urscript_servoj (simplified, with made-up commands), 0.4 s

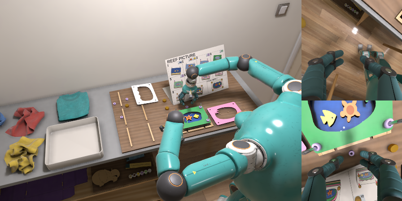R joints 90 40 -75 80 87 -81 12, 538 -87 64, 2 4 -100, 70 71 5, 38, tips 0 -28 146, 12 27 147, -12 27 146. L joints 83 102 -62 138 -75 83 -33, 306 308 185, 0 0 -100, 0 -100 0, 38, tips 0 28 145, 12 -27 147, -12 -27 147. Torso joints 469. Base. Camera -108 813 1174, 52 -48 -71, -70 -72 -4
right: servoj([1.5644, 0.7043, -1.3059, 1.3907, 1.5116, -1.4180, 0.2108])
right: rq_move(178)
right: set_thumb([0.000, -0.028, 0.146])
right: set_index([0.012, 0.027, 0.147])
right: set_middle([-0.012, 0.027, 0.146])
left: servoj([1.4421, 1.7782, -1.0768, 2.4011, -1.3037, 1.4571, -0.5845])
left: rq_move(177)
left: set_thumb([0.000, 0.028, 0.145])
left: set_index([0.012, -0.027, 0.147])
left: set_middle([-0.012, -0.027, 0.147])
set_torso([0.469])
set_base([0.000, 0.000, 0.0000])

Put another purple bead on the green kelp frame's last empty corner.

right: servoj([1.5336, 0.6934, -1.3165, 1.3811, 1.4852, -1.3885, 0.2071])
right: rq_move(199)
right: set_thumb([0.000, -0.022, 0.146])
right: set_index([0.012, 0.023, 0.147])
right: set_middle([-0.012, 0.023, 0.146])
left: set_index([0.012, -0.027, 0.146])
left: set_middle([-0.012, -0.027, 0.146])
set_base([0.000, 0.000, 0.0001])
